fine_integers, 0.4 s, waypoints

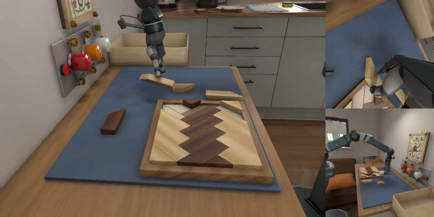R 583 -265 93, 4 66 -75, -33 -70 -63, 22, tips 15 20 124, 15 70 125, 7 44 65. Base. Camera 773 446 382, -24 -85 -48, -96 28 -2
58311,-26484,9251,-23899,4284,1097,2190,1508,2003,12407,1510,7033,12546,651,4352,6500,0,0,0

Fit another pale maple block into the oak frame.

57752,-19164,8684,-22819,10483,3076,729,1597,2622,12324,1647,6424,12456,649,4354,6490,1,0,1
